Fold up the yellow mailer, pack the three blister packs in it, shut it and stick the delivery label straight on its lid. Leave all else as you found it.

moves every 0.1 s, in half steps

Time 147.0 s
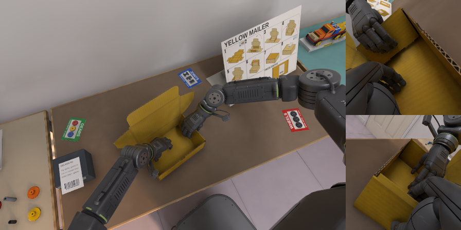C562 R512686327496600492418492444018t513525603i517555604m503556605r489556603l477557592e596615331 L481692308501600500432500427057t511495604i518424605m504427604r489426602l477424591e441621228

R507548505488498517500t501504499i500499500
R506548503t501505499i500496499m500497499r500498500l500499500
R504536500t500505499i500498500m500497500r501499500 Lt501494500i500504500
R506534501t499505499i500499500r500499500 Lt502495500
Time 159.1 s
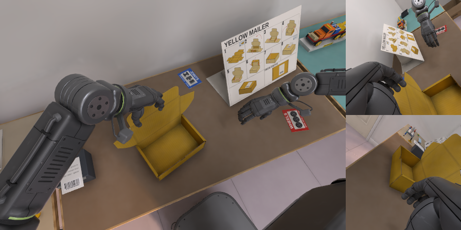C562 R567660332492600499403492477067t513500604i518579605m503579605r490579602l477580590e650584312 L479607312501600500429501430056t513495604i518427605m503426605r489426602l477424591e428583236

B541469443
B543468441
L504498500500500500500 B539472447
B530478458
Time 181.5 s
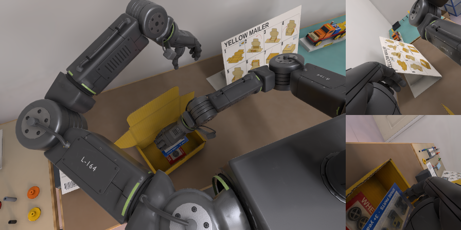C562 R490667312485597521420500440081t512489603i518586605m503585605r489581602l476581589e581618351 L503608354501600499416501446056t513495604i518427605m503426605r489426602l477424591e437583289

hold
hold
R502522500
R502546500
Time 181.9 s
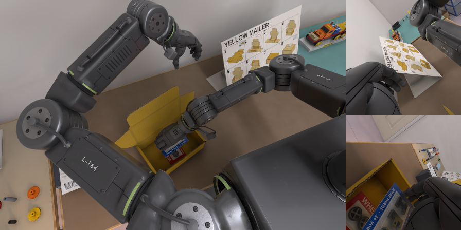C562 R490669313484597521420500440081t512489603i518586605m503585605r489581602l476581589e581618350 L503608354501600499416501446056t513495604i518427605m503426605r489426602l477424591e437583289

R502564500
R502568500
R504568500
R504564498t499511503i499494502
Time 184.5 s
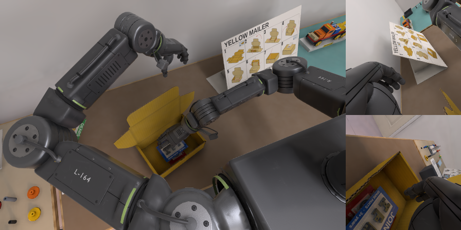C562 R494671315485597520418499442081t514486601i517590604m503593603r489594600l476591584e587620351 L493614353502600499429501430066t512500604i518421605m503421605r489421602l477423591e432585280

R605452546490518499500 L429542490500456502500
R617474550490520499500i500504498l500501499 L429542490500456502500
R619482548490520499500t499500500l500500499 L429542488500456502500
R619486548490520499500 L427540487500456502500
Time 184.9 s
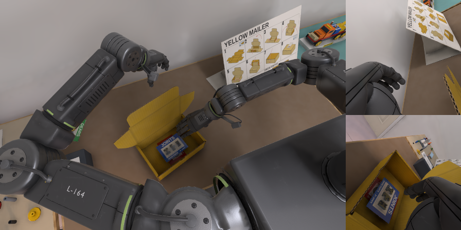C562 R513665324487598516412496452081t514486601i518591604m503593603r489594600l477590584e609615354 L479622351501600499451500413067t512500604i518421605m503421605r489420602l477423591e428587269

R619488548490520499500 L425540487500456502500
R621490548490520499500l500501499 L425540489500456500500e491502457
R621490548490520499500 L427542489500456500500
R621492548490520499500 L427542489500458502500
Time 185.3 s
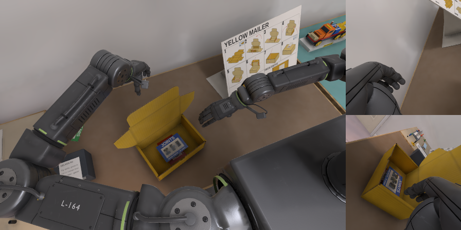C562 R534663333488599512407494464081t513486601i517591603m503593603r489594600l477588585e633608349 L466629350502600500476500403067t512500604i518421605m503421605r489420602l477423591e426588260

R621494548490520499500l499501499 L427542489500458502500
R621496548490520499500 L425540489500456502500
R621496548492520499500 L425540487500456502500
R621496548492520499500 L425540489500456502500
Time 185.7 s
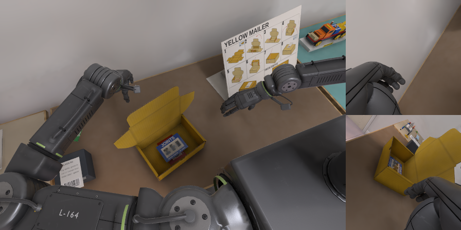C562 R556662341490599508403492476081t513486601i517591603m503593603r489594600l477587586e653598338 L452637348501600500503500400067t512500604i518421605m503421605r489420602l477423591e425590254

R621498548490520499500 L425540489500456502500
R619498546490520499500 L425542489500456500500
R619498546490522499500 L423542489500456502500
R619498546490520499500 L423542487500456502500
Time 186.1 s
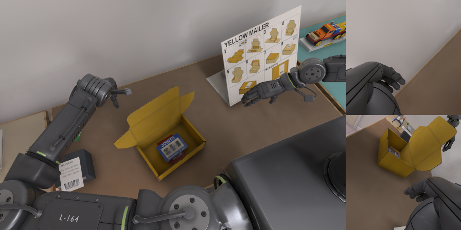C562 R577661350490599503401491488081t513486601i517591603m503593603r489594600l477587586e665590324 L439644346501600500529499404067t512500604i518421605m503421605r489420602l477423591e425592251

R614498543492518499500 L425540489500458502500
R577498531494512499500 L425540489500458502500
R539498515 L425540489500456502500
L423542489500456502500e501506506
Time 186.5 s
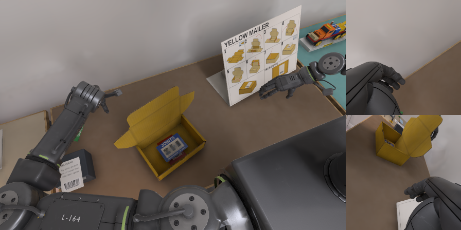C562 R592661356491600500400491497081t513486601i517591603m503593603r489594600l477587586e669585317 L425652345501600500553499416067t512500604i518421605m503421605r489420602l477423591e425594251

L423542489502456500500
L423542487502456502500
L425540487500456502500
Rl500502499 L425540487500456502500
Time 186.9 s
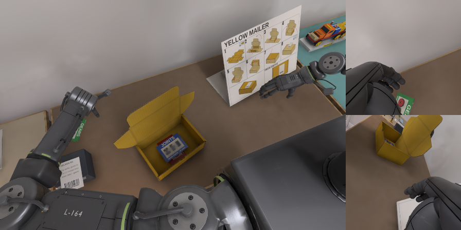C562 R592661356491600500400491497081t513486601i518592603m503593603r489594600l477588586e669585317 L411660343501600500574499433067t512500604i518421605m503421605r489420602l477423591e426596253

L423540489500456502500
L425542489500456500500
Rl499503498 L425542487500456500500
Rl499503498 L425540487500456502500
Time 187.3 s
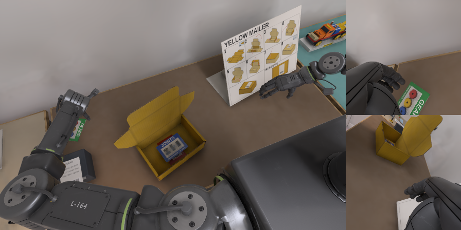C562 R592661356491600500400491497081t513486601i518592603m503593603r489594600l477589585e669585317 L397667341501600500590499456067t512500604i518421605m503421605r489420602l477423591e427600258

L423540487500456502500
L423540489500456502500
L429538490500460502500
Ri500502499l500501499 L453526492500472502500
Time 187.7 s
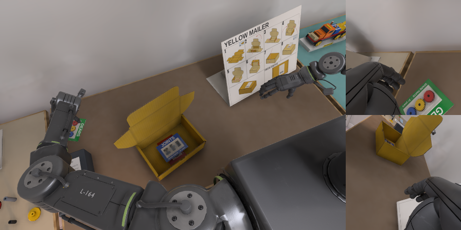C562 R592661356491600500400491497081t513486601i518592603m503593603r489594600l476592583e669585317 L383675339501600500598499481067t512500604i518421605m503421605r489420602l477423591e430605267

L478512495
hold
Rl499502498 L500498498
Rl499503498
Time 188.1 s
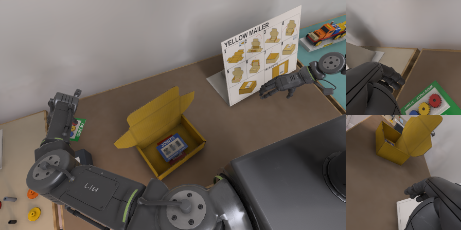C562 R592661356491600500400491497081t513486601i517592603m503593603r489594600l477590584e669585317 L380676339500600500599500487067t512500604i518421605m503421605r489420602l477423591e432606269

hold
hold
R500500498l500500499 L502498500
R500500498
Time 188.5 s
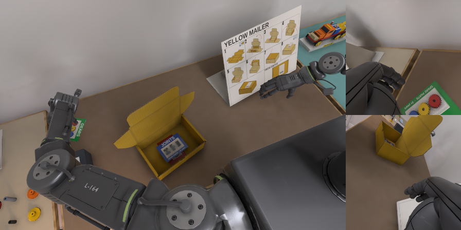C562 R592661356491600500400491497081t513486601i517592603m503593603r489594600l476592583e669585317 L380676339500600500599500487067t512500604i518421605m503421605r489420602l477423591e432606269

L502498500
Rl500502499
hold
hold
Rl500499500 L500518498t500498500i500502500r500503500l499499500
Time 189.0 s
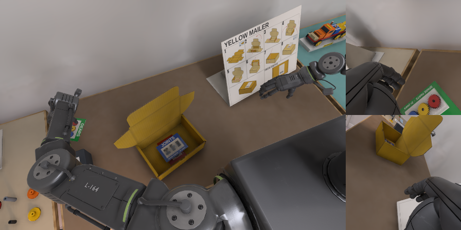C562 R592661356491600500400491497081t513486601i517592603m503593603r489594600l476593582e669585317 L380676339500600500599500487067t512500604i518421605m503421605r489420602l477423591e432606270

Rl500499501 L500538498t500493501i500504501m500502500
L500552498t500497500i500503500r500502500e517520526
L500554498t500497500i500502500m500501500r500501500
L500554498t500494500i500503500m500502500
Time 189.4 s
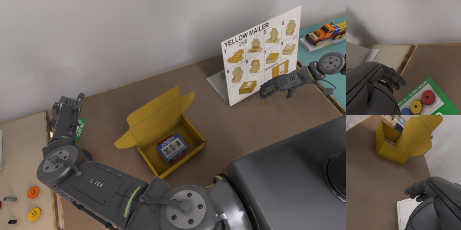C562 R592661356491600500400491497081t513486601i517592603m503593603r489594600l476592583e669585317 L380684339500600500599500487060t512496605i518424605m503422605r489423602l477422591e434609273

L500552496t500501500i500499500
Ri500501499 L500536496i500499500
hold
R500500498
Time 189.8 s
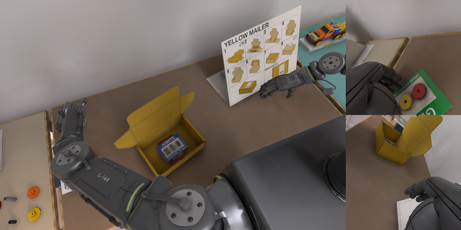C562 R592661356491600500400491497081t513486601i517591603m503593603r489594600l476592583e669585317 L380691339500600500599500487060t512496605i518424605m503424605r489423602l477422591e437613277

Ri500503498l500501499 Lt500499500i500502500m500503500r500503500l500503501
Lt500496500i500505500m500505500r500505500l500505501
Lr500505500
Rl499502498 Li500505500m500505500r500505500l500505500
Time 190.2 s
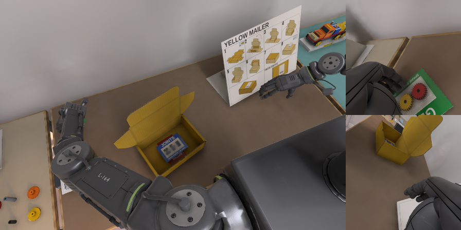C562 R592661356491600500400491497081t513486601i517590604m503593603r489594600l477590584e669585317 L380691339500600500599500487054t512494605i518428605m503428605r489427602l477427592e437613277

Lt500497500i500505500m500505500r500505500l500505500
Lt500496500i500505500m500505500r500505500l500505500
Li500505500m500505500r500505500l500505500
Lt500497500i500505500m500505500r500505500l500505500
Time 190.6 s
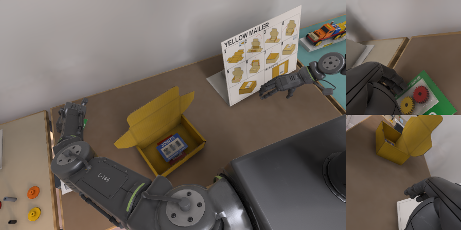C562 R592661356491600500400491497081t513486601i517591604m503593603r489594600l476590584e669585317 L380691339500600500599500487045t512490605i518433605m503433606r489433602l477432592e437613277

Lt500496500i500505500m500505500r500505500l500505500
Lt500501500i500505500m500506500r500505500l500505500
Lt500496500i500501500m500500499r500502500
Lt500490499i500502499m500500499
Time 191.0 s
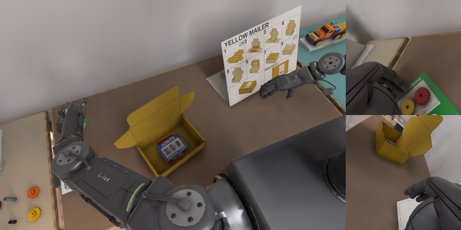C562 R592661356491600500400491497081t513486601i517591604m503593603r489594600l476591584e669585317 L380691339500600500599500487043t513492605i518437606m503437606r489437602l477438592e437613277

Lt501484498i500503499m500500499
Lt500486498i500505499m500502499
Lt500487498i500508499m500505499l500502500
hold
Lr501502499
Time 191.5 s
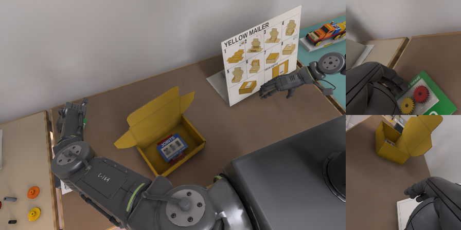C562 R592661356491600500400491497081t513486601i517591603m503593603r489594600l476591584e669585317 L380691339500600500599500487040t513489604i518436605m503436605r489436602l477440592e437613277

hold
L502492496
L507458489
L515420478
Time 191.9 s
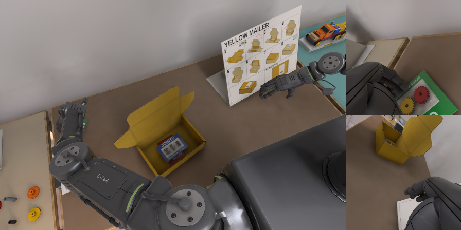C562 R592661356491600500400491497081t513486601i517591603m503593603r489594600l476591583e669585317 L381690339500600500599500487040t513489604i518436605m503436605r490436602l477441592e436612275

L529402457
L542402436
L547414421
Rl500501499 L547424409
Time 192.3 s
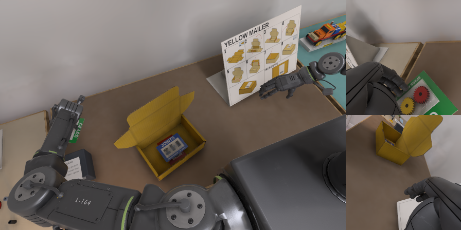C562 R592661356491600500400491497081t513486601i517591603m503593603r489594600l476592583e669585317 L387673329499600500599501487040t513489604i518436605m503436605r490436602l477441592e427602257

L542436400
L537442394
L529448389
L523454390t499487498r500501500
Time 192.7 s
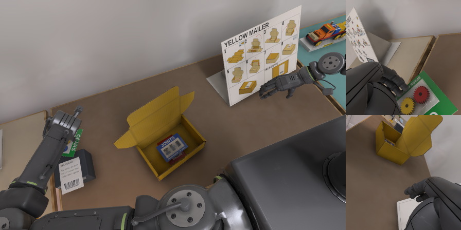C562 R592661356491600500400491497081t513486601i517592603m503593603r489594600l477590584e669585317 L393663312499600500599501487040t513489604i518436605m503436605r490436602l477441592e426592237

L515470421
hold
L501496488
hold
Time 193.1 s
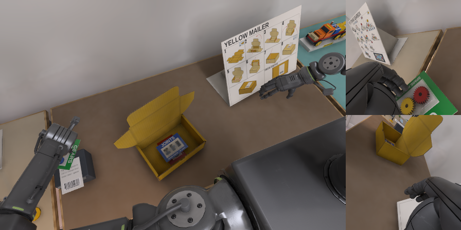C562 R592661356491600500400491497081t513486601i517592603m503593603r489594600l477590584e669585317 L395659302500600500599500487040t512489604i518436605m503436605r490436602l477441592e427587228

L500498498
hold
hold
L502498496
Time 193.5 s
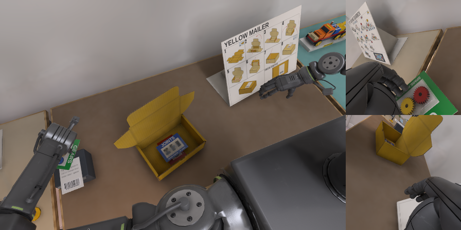C562 R592661356491600500400491497081t513486601i517592603m503593603r489594600l477591584e669585317 L395659302500600500599500487040t512489604i518436605m503436605r490436602l477441592e427587228

hold
hold
hold
Ri500501499 L500498496 B499500501
B492502508
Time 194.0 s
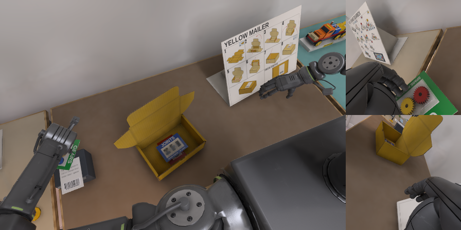C562 R592661356491600500400491497081t513486601i517592603m503593603r489594600l476591583e669585317 L395659301500600500599500487040t512489604i518436605m503436605r490436602l477441592e427587228

B478505521
Ri500503498 B463508535
B452509546
B446510552
